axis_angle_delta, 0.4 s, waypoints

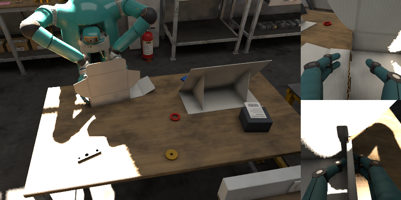R 553 -116 33, 75 -7 -66, -2 -100 9, 5, tips 0 -16 144, 12 7 147, -12 6 147. L 497 105 47, 86 4 -52, 5 -100 1, 61, tips 0 45 143, 12 -33 146, -12 -34 147. Base. Camera 1597 -117 902, -71 24 -66, 33 94 0

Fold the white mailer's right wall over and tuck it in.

right position: 0.5 -0.1 -1.7; rotation: -0.21 -0.98 -0.07 3.6; gripper: 0.0; thumb: 0.0 0.3 -0.1; index: 0.0 -0.7 -0.3; middle: 0.0 -0.6 -0.2
left position: -1.9 1.1 4.7; rotation: 0.00 1.00 -0.07 22.0; gripper: 5.2; thumb: 0.0 -1.0 0.2; index: 0.0 0.0 0.0; middle: 0.0 0.0 0.0
base: 0.0 0.0 0.0
